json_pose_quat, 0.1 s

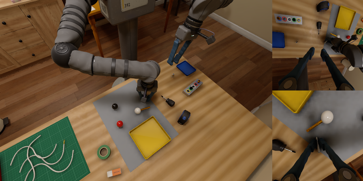R 522 -188 815, 0 0 -100, -58 -81 0, 13. L 507 -29 1030, 3 -26 -96, 2 -96 26, 24. Camera 783 -417 1475, -44 28 -86, 53 85 0
{"right": {"position": [0.522, -0.188, 0.815], "rotation": [0.001, 0.952, -0.306, 0.001], "gripper": 0.013}, "left": {"position": [0.507, -0.029, 1.030], "rotation": [0.133, 0.991, 0.013, 0.014], "gripper": 0.024}}

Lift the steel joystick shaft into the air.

{"right": {"position": [0.521, -0.187, 0.812], "gripper": 0.006}, "left": {"position": [0.507, -0.030, 1.030]}}
